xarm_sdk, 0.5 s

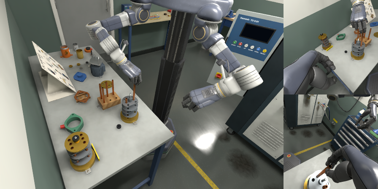R 400 9 1099, -18 -3 -98, -18 98 1, 5, tips 15 37 124, 24 57 125, 7 57 125, -10 42 59, -22 41 54. L 422 331 1151, -22 -27 -94, -77 64 -1, 16, tips 15 -32 124, 24 -62 126, 7 -63 125, -10 -40 66, -21 -39 59. Base. Camera 958 414 1613, -64 -40 -66, -59 81 8
right.set_servo_cartesian([400.2, 9.0, 1099.0, 179.5, -10.4, -169.5])
right.set_gripper_position(42)
right.move_thumb(15.2, 37.2, 124.1)
right.move_index(24.0, 56.9, 125.2)
right.move_middle(6.7, 56.9, 125.0)
right.move_ring(-9.8, 41.9, 59.4)
right.move_little(-21.7, 40.6, 53.6)
left.set_servo_cartesian([421.8, 330.6, 1150.5, -179.6, -20.0, -130.2])
left.set_gripper_position(140)
left.move_thumb(14.8, -31.7, 124.5)
left.move_index(24.2, -62.3, 125.8)
left.move_middle(6.8, -62.6, 124.8)
left.move_ring(-9.6, -40.3, 65.9)
left.move_little(-21.2, -39.2, 59.3)
base.move(0.0, 0.0, 0.0)

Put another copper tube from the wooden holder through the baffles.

right.set_servo_cartesian([400.2, 7.6, 1024.0, 179.5, -10.4, -169.5])
right.set_gripper_position(0)
right.move_thumb(16.0, 42.5, 122.2)
right.move_index(23.3, 54.0, 124.2)
right.move_middle(6.5, 54.2, 123.8)
right.move_ring(-9.8, 42.0, 59.3)
right.move_little(-21.1, 40.6, 54.3)
left.set_servo_cartesian([422.0, 330.4, 1150.5, -179.7, -20.0, -130.2])
left.set_gripper_position(143)
left.move_thumb(14.9, -31.8, 124.5)
left.move_index(24.2, -62.2, 125.8)
left.move_middle(6.6, -63.2, 124.8)
left.move_ring(-9.6, -40.5, 65.9)
left.move_little(-21.0, -39.1, 59.3)
